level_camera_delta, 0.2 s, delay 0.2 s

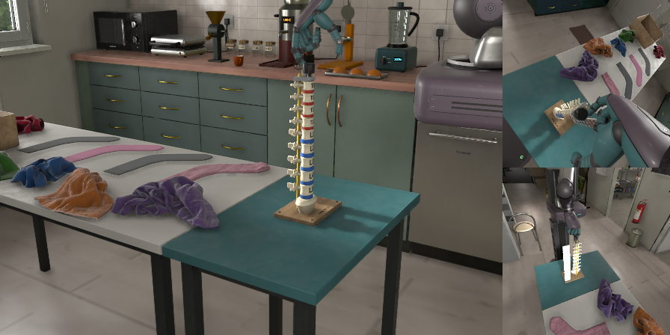R 157 172 1311, 36 93 -9, -90 37 23, 46, tips 14 5 121, 15 89 122, 6 43 74, -10 40 66, -22 39 59. Base. Camera 561, 0 32 95, 100 1 0

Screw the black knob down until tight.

R529500482500499500501t501500500i500499501m500501499r500500500l500500500 B500500500
